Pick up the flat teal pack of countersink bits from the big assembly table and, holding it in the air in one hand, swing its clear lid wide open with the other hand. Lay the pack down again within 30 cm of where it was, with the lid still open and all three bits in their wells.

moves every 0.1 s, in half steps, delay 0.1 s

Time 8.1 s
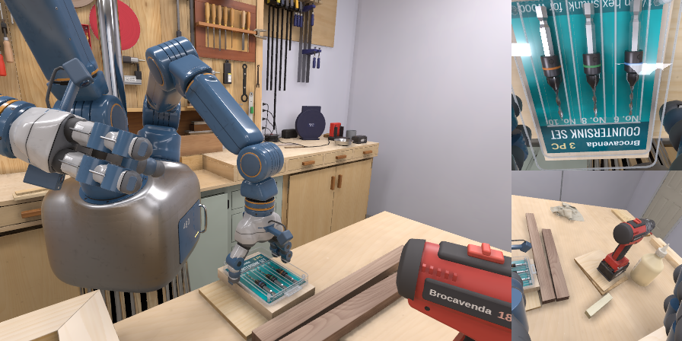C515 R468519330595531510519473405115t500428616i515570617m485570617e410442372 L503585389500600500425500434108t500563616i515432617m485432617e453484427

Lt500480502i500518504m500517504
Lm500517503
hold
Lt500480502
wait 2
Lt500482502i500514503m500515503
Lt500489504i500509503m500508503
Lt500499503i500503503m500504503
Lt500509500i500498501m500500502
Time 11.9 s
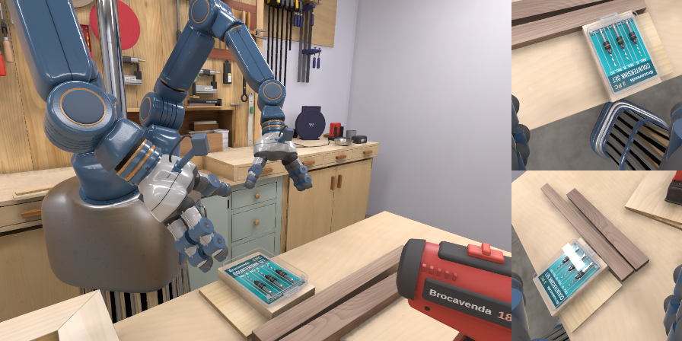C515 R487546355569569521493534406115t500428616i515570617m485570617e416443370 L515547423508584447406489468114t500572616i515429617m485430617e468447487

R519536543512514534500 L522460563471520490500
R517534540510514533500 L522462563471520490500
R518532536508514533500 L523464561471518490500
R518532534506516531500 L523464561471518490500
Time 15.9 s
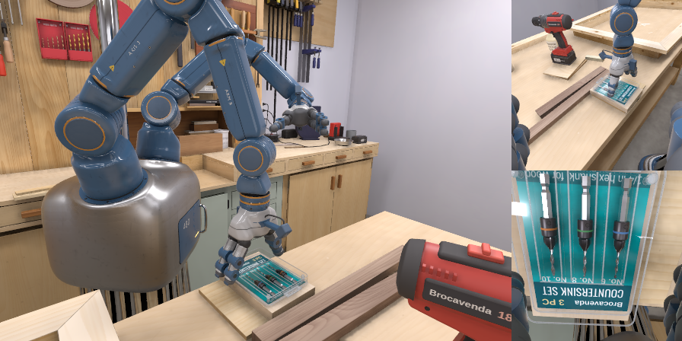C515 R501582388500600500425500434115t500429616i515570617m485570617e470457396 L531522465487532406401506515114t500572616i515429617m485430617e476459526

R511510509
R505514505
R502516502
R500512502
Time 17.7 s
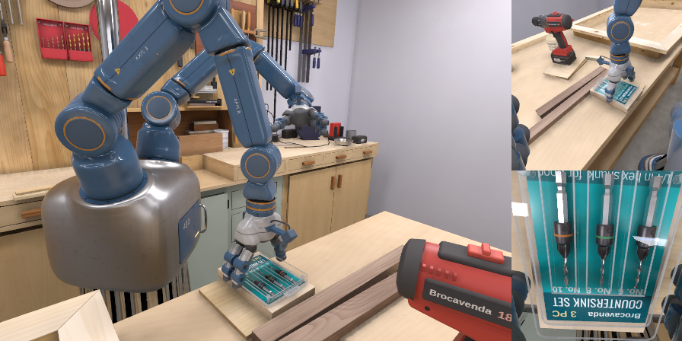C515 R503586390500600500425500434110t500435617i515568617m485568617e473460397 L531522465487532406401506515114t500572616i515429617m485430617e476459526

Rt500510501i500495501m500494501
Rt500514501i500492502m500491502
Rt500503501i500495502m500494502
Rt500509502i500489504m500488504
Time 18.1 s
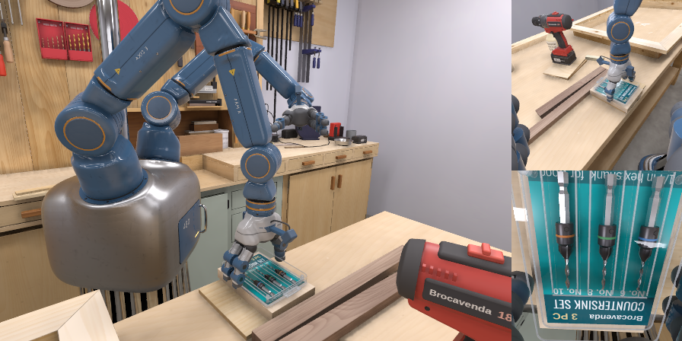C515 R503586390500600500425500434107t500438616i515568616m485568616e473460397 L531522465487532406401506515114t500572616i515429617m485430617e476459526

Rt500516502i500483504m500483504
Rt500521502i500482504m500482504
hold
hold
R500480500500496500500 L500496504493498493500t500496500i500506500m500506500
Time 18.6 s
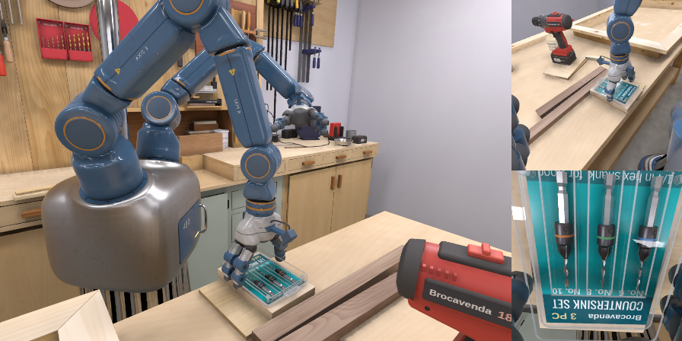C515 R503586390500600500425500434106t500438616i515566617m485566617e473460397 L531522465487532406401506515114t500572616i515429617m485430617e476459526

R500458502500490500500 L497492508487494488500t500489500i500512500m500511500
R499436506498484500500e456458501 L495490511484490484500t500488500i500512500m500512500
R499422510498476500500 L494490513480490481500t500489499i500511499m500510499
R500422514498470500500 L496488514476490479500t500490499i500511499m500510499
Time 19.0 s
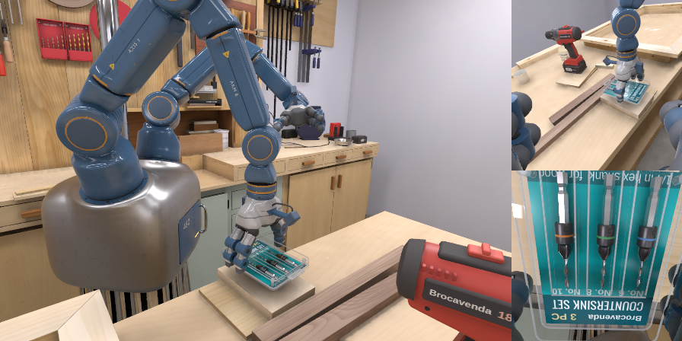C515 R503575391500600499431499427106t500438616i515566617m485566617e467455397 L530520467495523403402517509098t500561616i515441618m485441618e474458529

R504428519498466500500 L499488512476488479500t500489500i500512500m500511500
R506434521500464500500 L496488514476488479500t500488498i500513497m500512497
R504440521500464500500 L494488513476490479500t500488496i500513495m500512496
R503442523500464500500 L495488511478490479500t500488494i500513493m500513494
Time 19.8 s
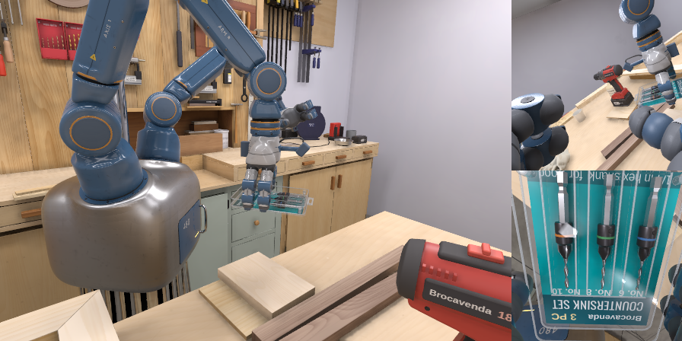C515 R505547400501600499479499402106t500438616i515566617m485566617e447442396 L529515472514486402413546481044t500535609i515468610m485467610e473463538

R506442521500466500500 L495490505478490479500t500494499i500506499m500506499
R507442523500464500500 L496490503478488479500t500495500i500504500m500505500
R507442523500464500500 L496488501476488479500t500498499i500503499m500502499
R506442521500464500500 L496488501476490479500t500498500i500502500m500502500
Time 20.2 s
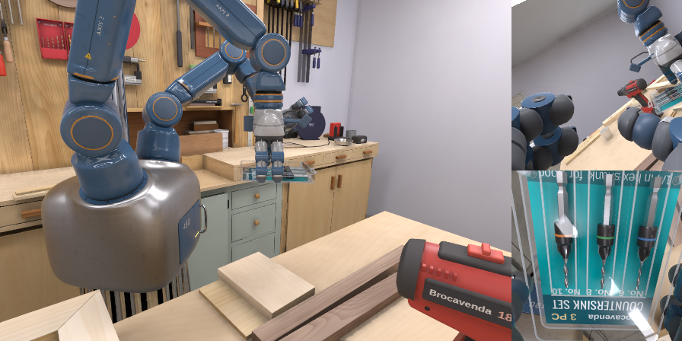C515 R507532405501600499510499400106t500438616i515566617m485566617e440439394 L528513473519464408425555463029t500527608i515475609m485475609e476470542

R507442521500464500500 L494488499476490479500t500498499m500502499
R507442521500464500500 L494488497476490479500t500496498i500503499m500503499
R507442521500466500500 L495488495476488479500t500499500i500501500m500501500
R507442521502466500500 L495488493476488479500
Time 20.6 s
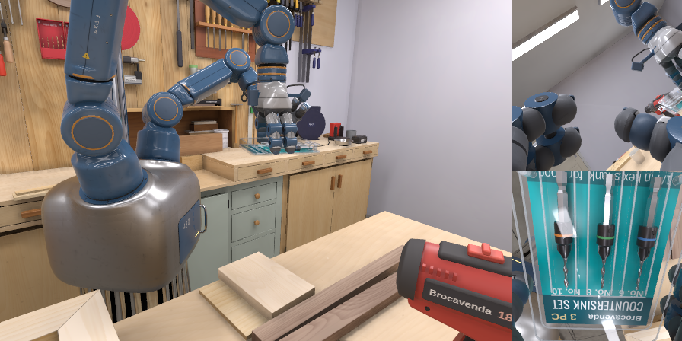C515 R508519410502600499536499407106t500438616i515566617m485566617e437438394 L527510473519446418438558447024t500524607i515477609m485477609e480477543

R509442521502464500500 L495488493478490479500
R509444521500464500500 L495488491478490479500
R509444523500464500500 L493488489476488479500e522544503
R507446521500464500500 L493488489476488479500e519554510
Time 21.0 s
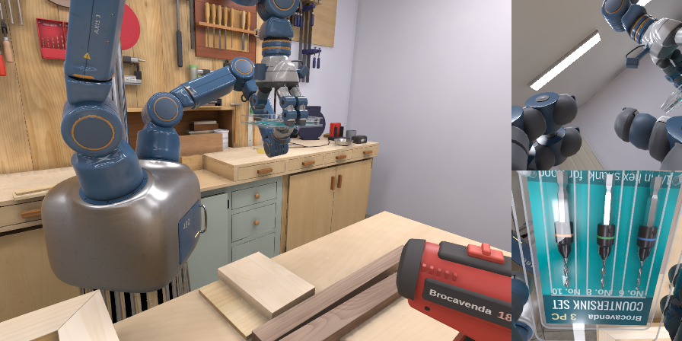C515 R510508414502600500558499418106t500438616i515566617m485566617e436438394 L526508471516432429451557434025t500525607i515477609m485477609e484483543

R507450521500464500500 L493488489476490479500e517558512
R509458523500466500500 L494488487478490479500e517562506
R509466523500466500500 L496488487478488479500e515564506
R509474523500464500500 L494488487476490479500e516566502
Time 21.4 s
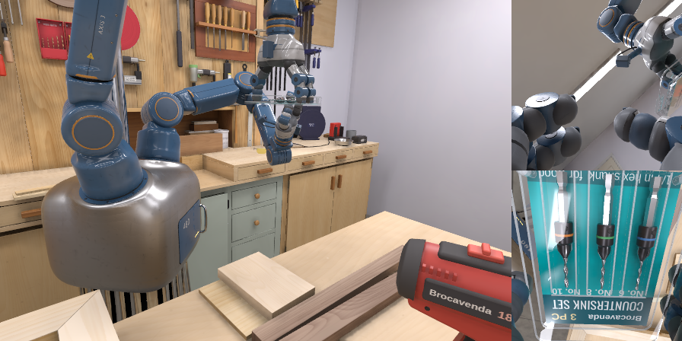C515 R512498419501600501578499437106t500438616i515566617m485566617e437438396 L525506468509418443466551421025t500525607i515477609m485477609e488495545

R511480524500464500500 L494488487478490479500e517568494
R511484522500464500500 L494488485480490479500e513560494
R509486521500466500500 L496490487482490482500e514558488
R509488521500468500500t500521502i500484503 L495492489484492486500e512548487
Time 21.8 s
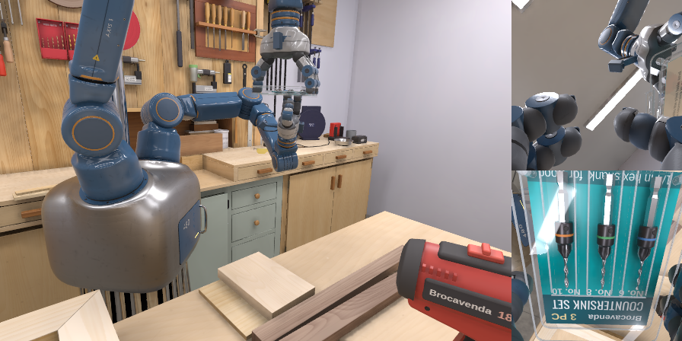C515 R515494424501600501592499461106t500438616i515566617m485566617e441439398 L524503465499409458480541411025t500525607i515477609m485477609e491509545

R507490521500470500500 L495494493487494490500e507536491
R506492517502474498500 L496496498
R504494513502480498500 L498498500498500498500
R501494506500490500500 L498498500500500498500
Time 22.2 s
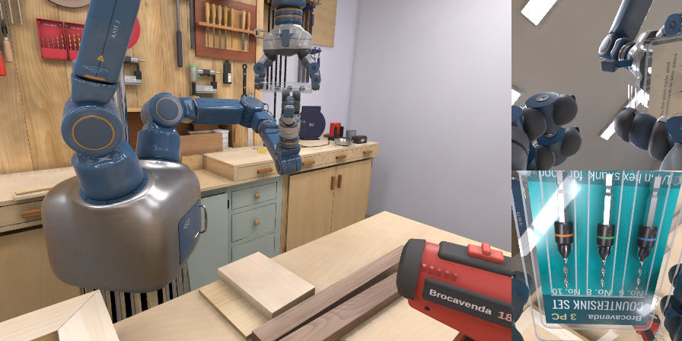C515 R517492428501600502598499482106t500438616i515566617m485566617e443439400 L523502464495406465486535407025t500525607i515477609m485477609e493517543

R500498502
L500500500
hold
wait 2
R498498500
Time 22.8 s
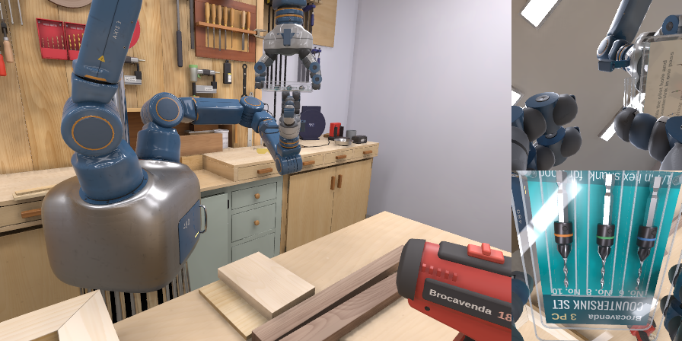C515 R517492429501600501599499484106t500438616i515566617m485566617e444440400 L523502464495406465486535408025t500525607i515477609m485477609e493517543

L498498500
hold
R498498500
L500498500
hold
L497498492e500510500
L494494479496500501500e503528494
L492492467494500501500e508534485
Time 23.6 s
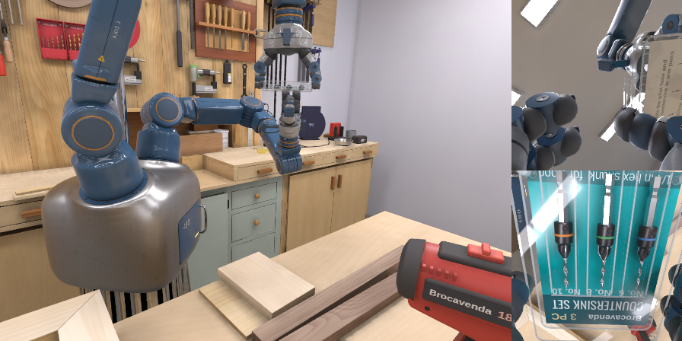C515 R517492429501600501599499484106t500438616i515566617m485566617e444440400 L523502463494406465486535408025t500525607i515477609m485477609e493518543

L491490457494500501500
L490492450494500501500
L490494448
L493496457
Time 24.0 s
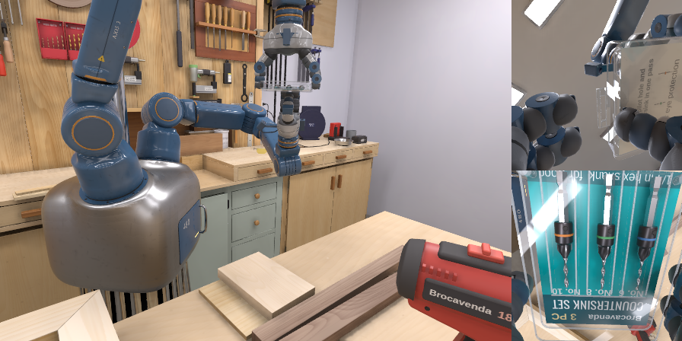C515 R517492429501600501599499484106t500438616i515566617m485566617e444440400 L521500454496405470486530406025t500525607i515477609m485477609e496523537

L494498467
L494498479
Ri501485503 L496498487500502500500
L497498494
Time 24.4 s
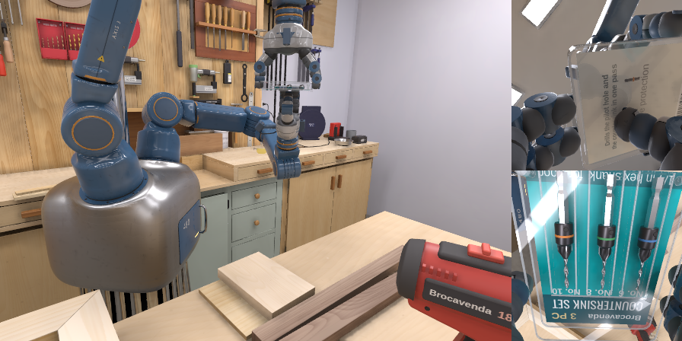C515 R517492428501600501599499484106t500438616i514566617m484566617e444440400 L520500447496405471486530406026t500525607i515475610m484475610e498525531

hold
hold
L497498494t500498501i500501500m500501500
Rt500522502m502484503 L497498492504500499500t500498499i500503499m500503499
L497500494514500498500t500494497i500507497m500507497
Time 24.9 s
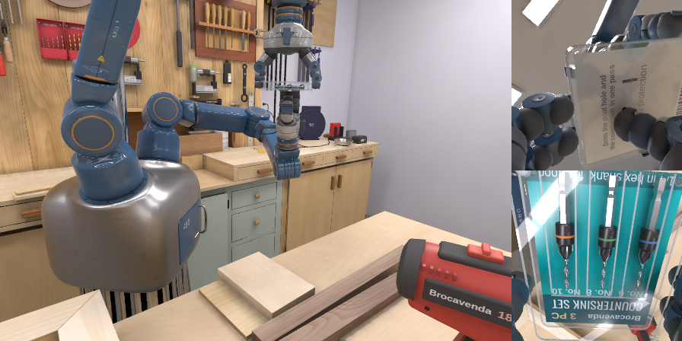C515 R517492428501600501599499484106t500438616i514566617m483566617e444440400 L520500446495405470485530406027t500524608i515474610m484474610e499525531

L496502498527500495500t500491494i500510495m500510495
L496504500535500494500
L496504498537500494500i501510495m501510495
L497504496535500494500t500499500i501507497m501507497
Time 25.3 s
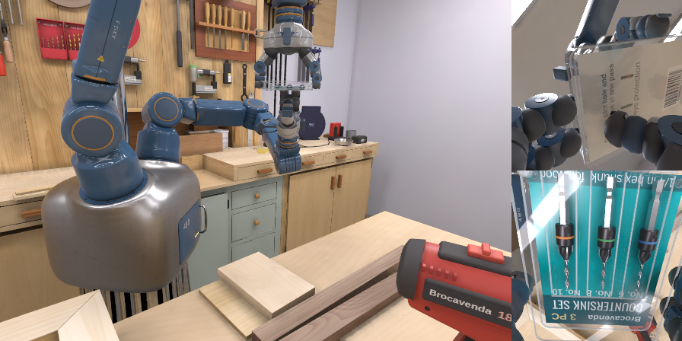C515 R517492427501600501599499484106t500438616i513566617m483566617e444440400 L521501447493412453487547413016t500516603i515477608m484477608e497519536

L497504496533502496500t500502502i500505499m500504499
Ri504485503m504484503 L497502496529502495500t500502502
L497500496527500495500t500501501m500505497
L497502496525500497500m500505497
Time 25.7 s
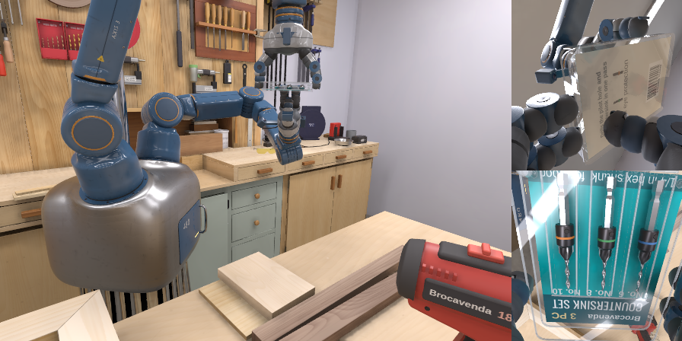C515 R517492427501600501599500484106t500438616i513567617m483566617e444440400 L521502448490424436489565424017t500517604i515477610m484477610e493508542

L497502496522500499500t500501501
L497500494514500498500i501505498
Lm500504499
Lt500502502i500500501m500500501
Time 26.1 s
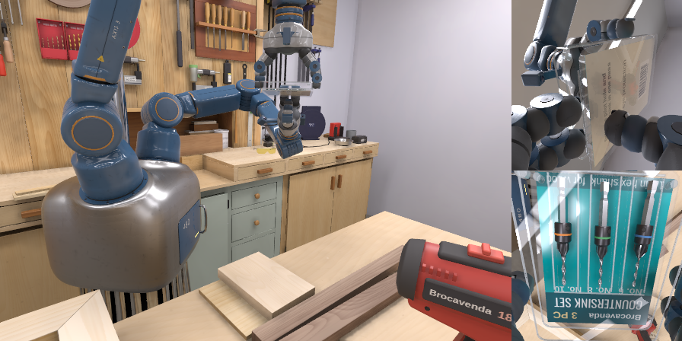C515 R517491427501600501599499484106t500438616i514567617m484567616e444440400 L521502448489431428490573432014t500518605i515481607m485481607e491501544

hold
hold
hold
R499498508504498499500 L498494504
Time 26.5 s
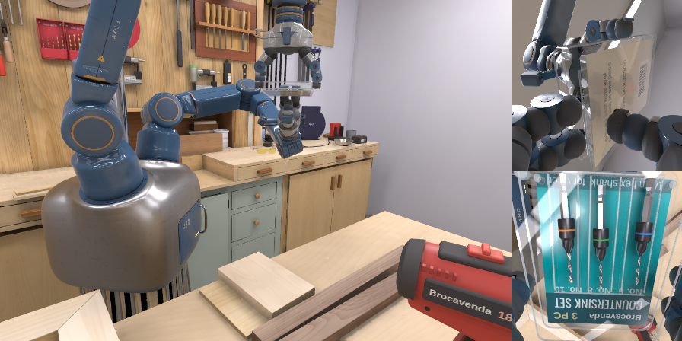C515 R517491427501600501599499484106t500438616i514567617m484567616e444440400 L521502448489431428490573432016t500519606i515480607m484480607e490501544

R499496508508498499500 L499490510504502500500i500500501
R498494504512500497500 L499488506508500499500
R498490498519500496500 L500490502510500497500i500501500m500501500
R499486494525500497500 L498494498512500497500
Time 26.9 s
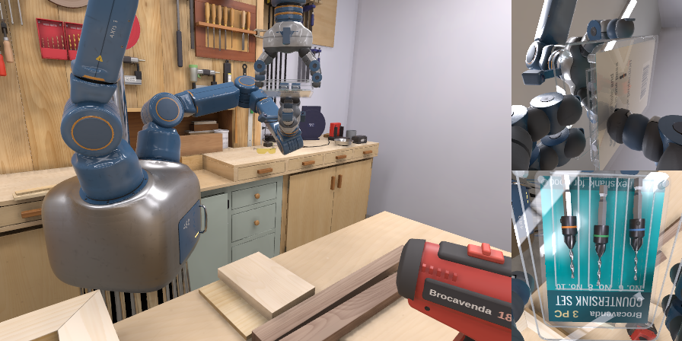C515 R517491428502600508599499484106t500438616i517567617m486567616e443439399 L521501449489434425490576435016t500519607i515480608m484480608e489498545

R499484492527500497500 L498496498512500499500t500502501i500500501m500500501
R499490494519500496500 L498498500508500499500t500502501
L498498500t500502502
Lt500502502
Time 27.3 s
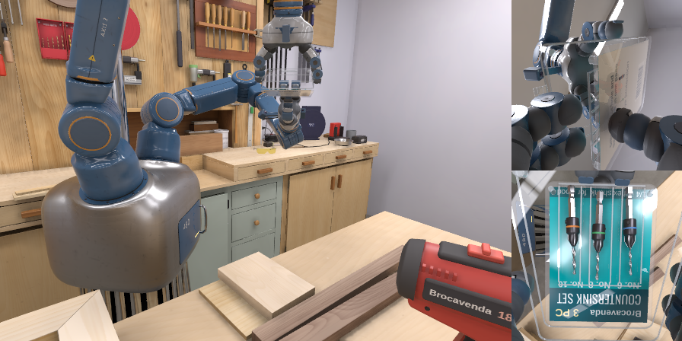C515 R516488427505597524599499484106t500438616i517567617m486567616e439439394 L521500449488440421491580441018t500521607i515480609m484480609e487493545

hold
hold
Ri499485503
R498496498508500499500 L499498496504500500500
R499490496520500498500 L497496490508500499500
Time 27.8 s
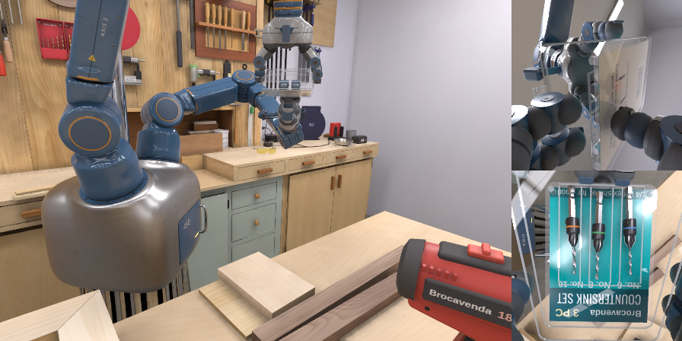C515 R517488427505597524599499484106t500438616i517566617m486567616e439439393 L521500449488440421491580441019t500522609i515480609m484480609e487493545

R497486490529500495500 L496494483512500497500t500500499
R497486488531500496500 L496492481514500498500t500499499
R497488492525500497500 L497494488510500499500
hold
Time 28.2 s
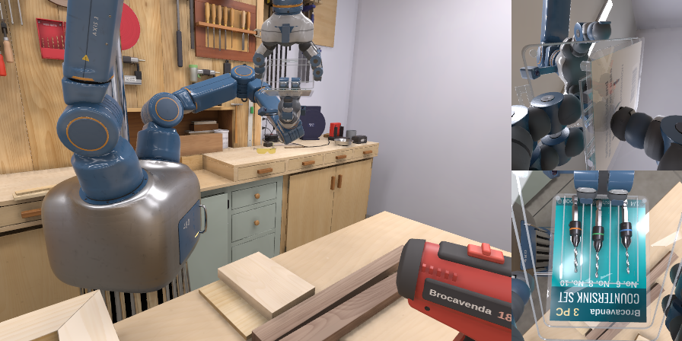C515 R516486425507591541599499484106t500438616i516567617m486567616e436439390 L520499446487447416492585448019t500522608i515480609m484480609e486488544

R500498500
hold
hold
R498496498508500499500
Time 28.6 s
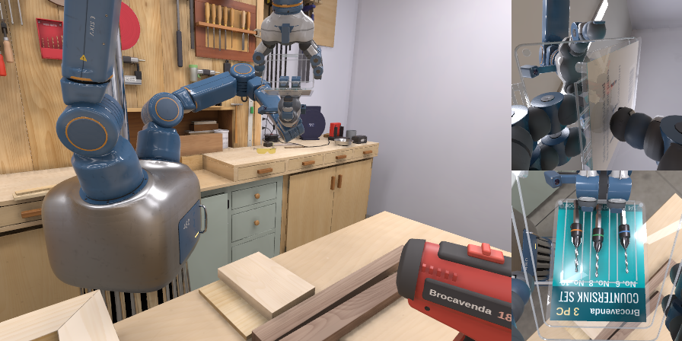C515 R516485425508589546599500484106t500438616i516567617m486567616e435439389 L520499446487449415492586449019t500522608i515480609m484480609e486487544

R497494494516500498500 Lt500497498i500502499m500502499
R497490490523500497500 Lt500494497i500504498m500504498
R498488486529500495500 Lt500492495i500506497m500506497
R498488484533500494500 Li500505497
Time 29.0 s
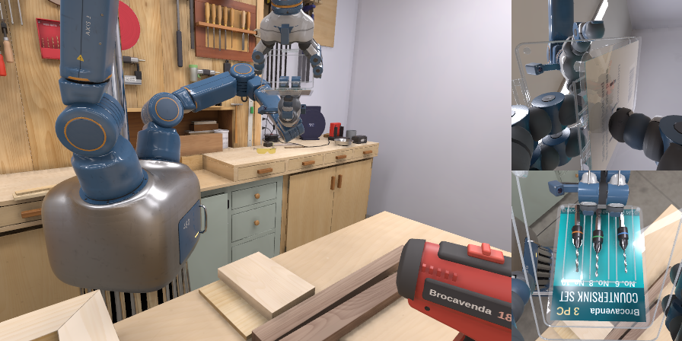C515 R516484423509581557599500484106t500438616i516567617m486567616e433439386 L520499445487449415492586449014t500518606i515482608m484482608e486487544

R496488483537500494500i498485504m500482504 Lt500496498i500504499
R496490481537502494500 Lt500498499i500502499m500502499
R496492479537502494500
R496494479537500494500 Li500501499
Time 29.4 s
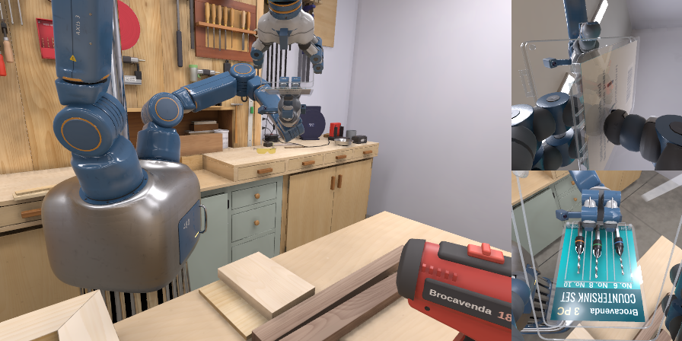C515 R515482420512565575599500484106t500438616i516567617m485567616e432440383 L520499445487449415492586449010t500517606i515484608m484484607e486487544

R496494479537500494500 Li500501500m500502500
R496496479537500494500
R496498479537500494500 Lt500498500
R496498479537500494500
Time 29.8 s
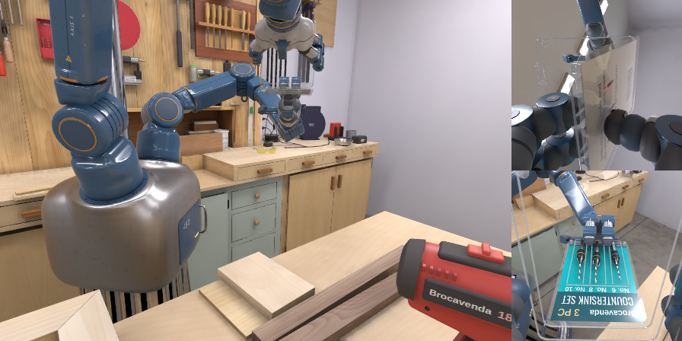C515 R515481415514540590599500484106t500438616i515567617m485567616e433441380 L520499445487449415492586449010t500517606i515484608m484484608e486487544

R496500479537502494500
R496502479537502494500
R496502479535500494500
R496504479535500494500 Lt500499500
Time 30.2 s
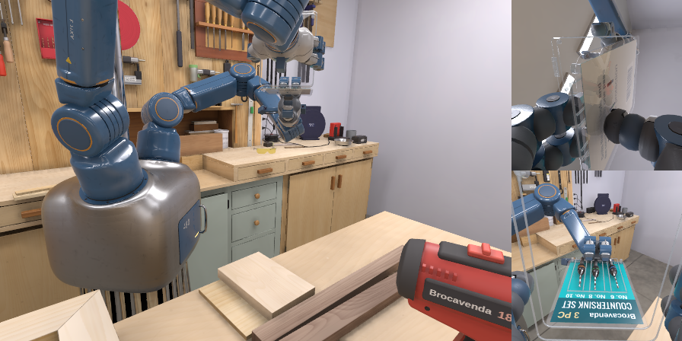C515 R514481411516513598599501484106t500438616i515567617m484567616e436444376 L520499445487449415492586449010t500517607i515484608m484484609e486487544

R496506481537502494500 Li501501500m501501500
R496508481537502494500
R496508481537500494500
R498510482537500494500 Lt500499500
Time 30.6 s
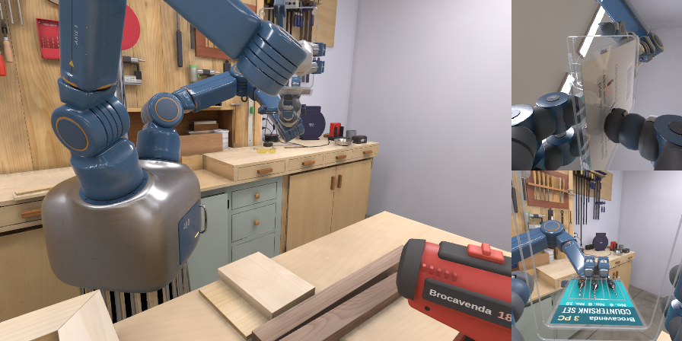C515 R513482406516481597599501484106t500438616i515567617m484567616e444450372 L520499445487449415492586449010t500517607i515484609m485484609e486487544

R498512484537502494500 Lt500501500i500500499m500500499
R496512485537502494500e526536467 Li500499500
R496512485537500494500e521544458
R498514484537500494500e521548456 Lt500499500
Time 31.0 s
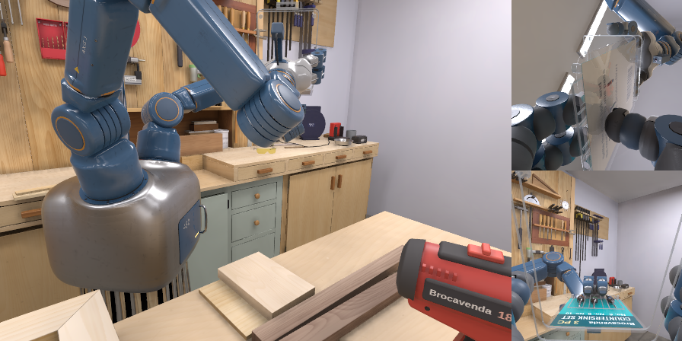C515 R513485403515457589599502484106t500438616i515567617m484567616e449455367 L520499446487449415492586449012t500518607i515483609m485484609e486487544

R498516486537502494500e521552456 Lt500498499i500501500
R497516490537502494500e517556456 Lm500501500
R497518490535500494500e517564458
R497518490535500494500e517570458
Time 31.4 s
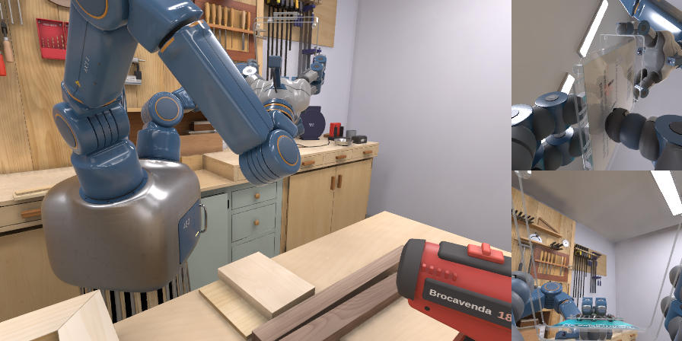C515 R512489400512430571599502485106t500438616i515567617m484567616e455471355 L520499445487449415492586449011t500518607i515483609m485483609e486487544

R497518492537500494500e517576460
R497518494537500494500i501485503m503483504e515582462
R499520496537500494500e514588465 Lt500499500
R499520496537502494500e512594469
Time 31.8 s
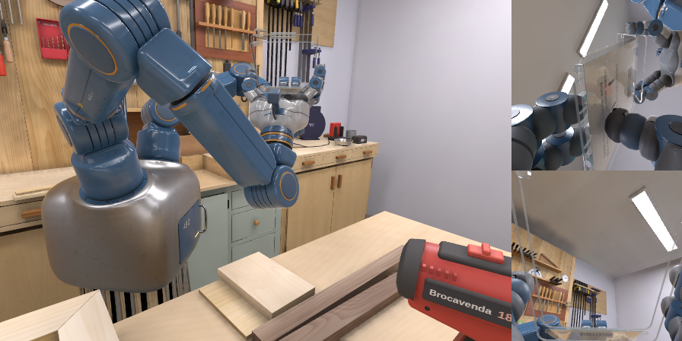C515 R512493398509413548599502485106t500438616i515567617m484567616e458489347 L520499445487449415492586449011t500518607i515483609m485484609e486487544

R498520498535502494500e513600477
R498518500533500496500e510588485
R500516500527500495500e513578496
R500510500521500496500e506560497
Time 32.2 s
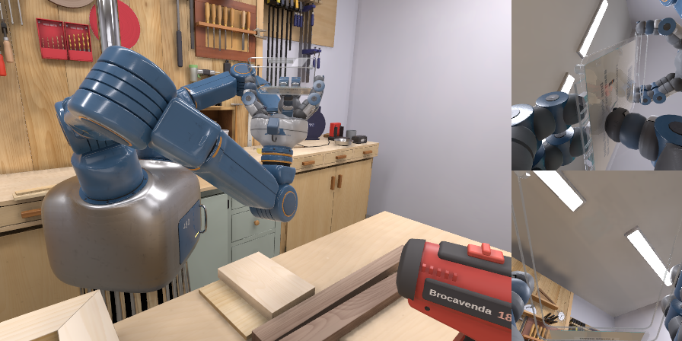C515 R512497398506404526599502485106t500438616i516567617m485567617e460504343 L520499445487449415492586449011t500518608i515483609m485484609e486487544

R500506500512502497500e502540498 Lt500500499m501500500
R498504500506502499500
hold
Lt500499500m499500500
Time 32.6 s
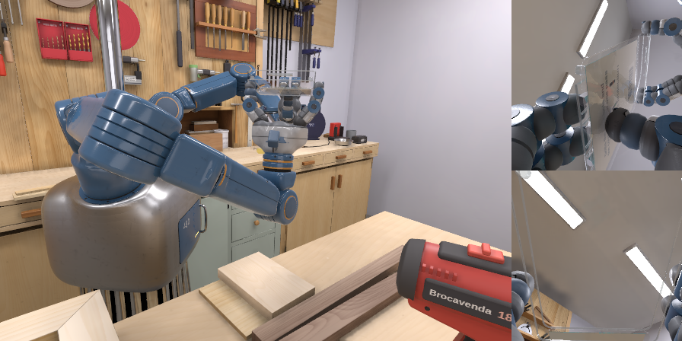C515 R512499398504401516599501485106t500438616i516567617m485567617e461514343 L520499445487449415492586449012t500518607i515483609m485484609e486487544

Lm499501500
Lt500498499i500501499m499502499
Lt500496498i500503499m500503498
Lt500495497i500503498m500504497
Lt500496498m500503498
Li500503498m500503498
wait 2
Rt500511502i500493502m501491503
Rt500499500i500499500m500499500 Li500502499
Ri500501500m500501500
Rt500499500i500501500m500501500
Rt500499500i500502500m500502500
Rt500498501i500503501m500502501
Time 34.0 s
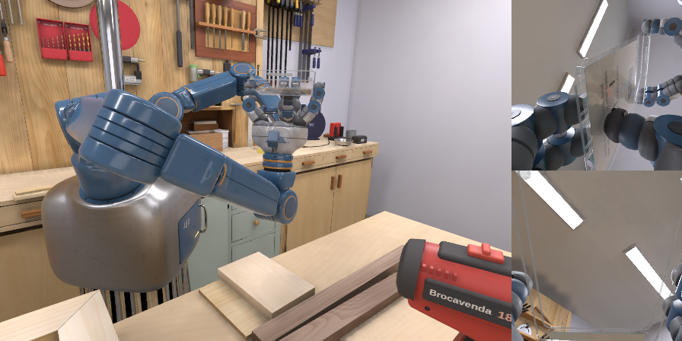C515 R512499398504401516599501485110t500436616i515569616m485569616e461514343 L520499445487449415492586449010t500517607i515484609m485484608e486487544

Rt500492500i500502501m500502501 Lt500497499
Rt500495501
Rm500499501
Rt500498500
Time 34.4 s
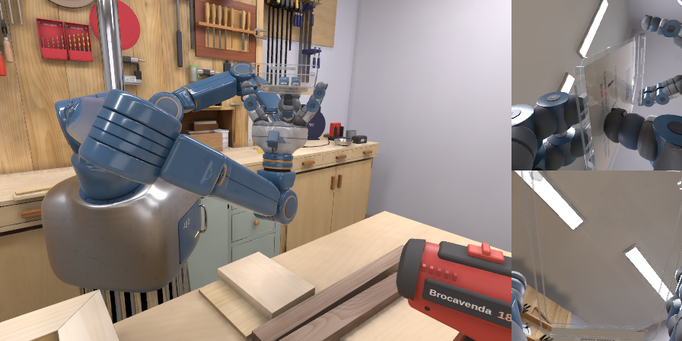C515 R512499397504401515599501485115t500430616i515572617m485572616e461514343 L520499446487449415492586449009t500517607i515484609m485485608e486487544

R498510498498500500500e495512495 Lm500502499
R497528494496500501500i500499500e485534490 Lt500498499
R493546479490500503500e468552480
R487560458484500502500e445558469
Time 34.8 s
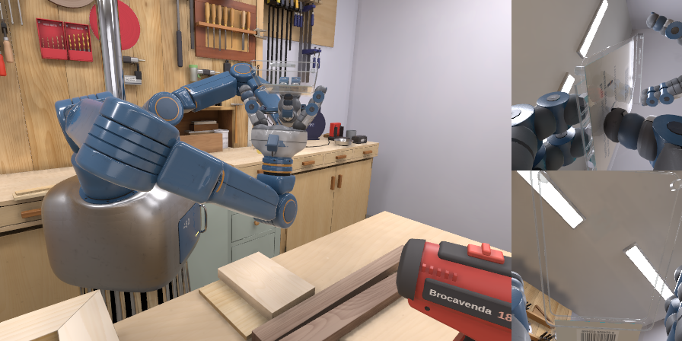C515 R512502397504402517599502485115t500429616i515571617m485571617e460517342 L520499446487449415492586449009t500517608i515484609m485485608e486487544

R482552435475500503500e422544460
R476532416467500504500e405522456
R471514406465500504500e406494460
R468502401465500506500e411476467
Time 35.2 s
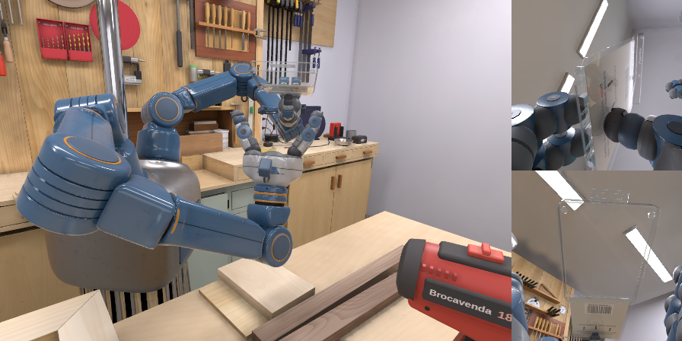C515 R507513381507408537599501485115t500428616i515570617m485571617e439526332 L520499445487449415492586449009t500517608i515484609m485485608e486487544

R467492405463500506500e426458477
R463482411463500506500e436454482
R458474416465498504500e439454487
R457470422467500504500e442460493
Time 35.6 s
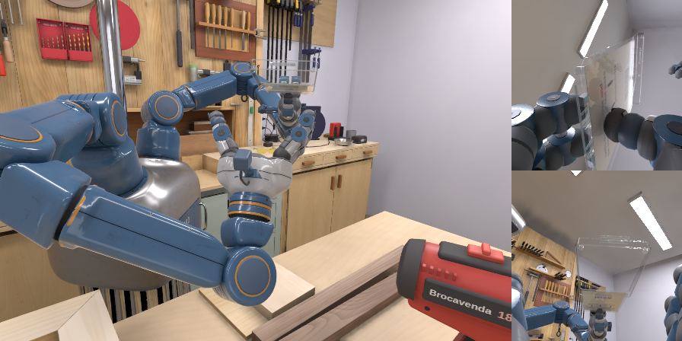C515 R501511362510420559599501484115t500428616i515570617m485571617e426518328 L520498445487449415492586449009t500517608i515484609m485485608e486487544

R460464431467500504500e454462496 L498494500500500498500
R463472439471500505500e464480498
R475478457482500502500e476494499
R488490480 L500500500
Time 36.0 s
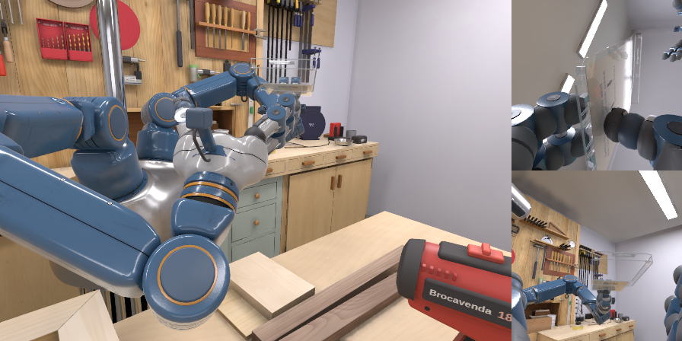C515 R492504347513438577599502484115t500428616i515570617m485571617e416511327 L520498445487449415492586450009t500517608i515484609m485485608e486487544

R498498498500500500500
hold
hold
hold
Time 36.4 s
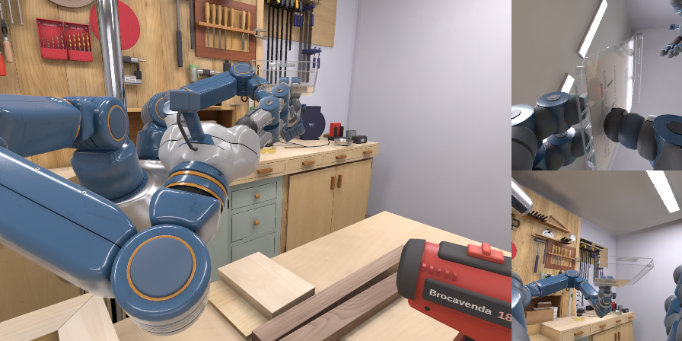C515 R490503344514440579599501484115t500428616i515570617m485571617e414511327 L520499446487449415492586450009t500517608i515484609m485485608e486487544

L502514502502496500500
L507532505502492500500
L511552509502490500500
L515568512504486500500
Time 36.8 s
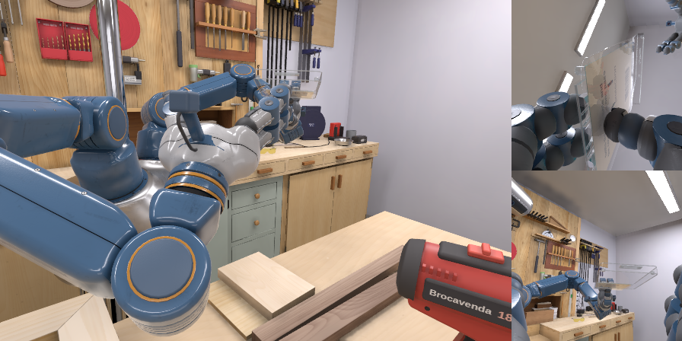C515 R490503344514440579599501484115t500428616i515570617m485571617e414511327 L521502446489450414494587450009t500517608i515484609m485485608e486489545

L519582512504482500500m501501500
L521588513504480500500
L520590515504480500500e509552505
L520588515506482501500e508550503
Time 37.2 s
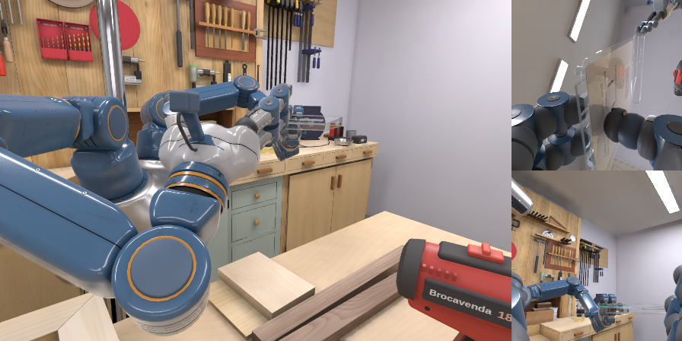C515 R490503344514440579599501484115t500428616i515570617m485571617e414511327 L525519449501452412500588452010t500517608i515484609m485484609e488500547

L519588510506482501500t500499499i500501500m500502499
L519590510504482500500
L519590510504482500500
L517592510504484500500
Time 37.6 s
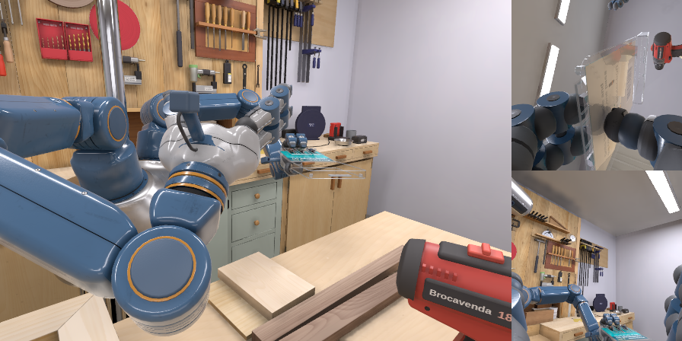C515 R490503344514440579599501484115t500428616i515570617m485571617e414511327 L530542452515456412506590456010t500517608i515484610m485484609e490517548

L515592506504486500500
L514592504504488500500
L512592501502490500500
L510590499502492500500
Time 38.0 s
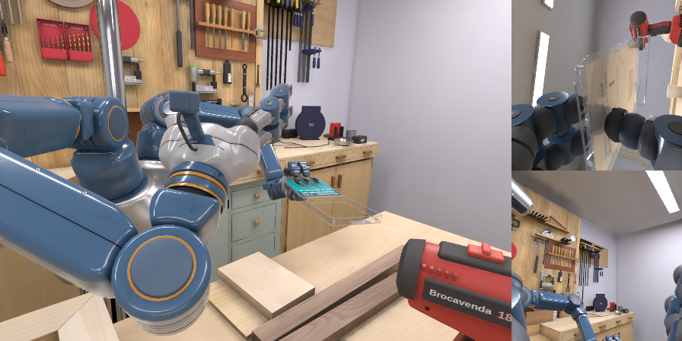C515 R490503344514440579599501484115t500428616i515570617m485571617e414511327 L533560453523458412510591459010t500517608i515484610m485484609e490529546

L506586497502494500500
L504580497
L503572494502498500500
L505560495
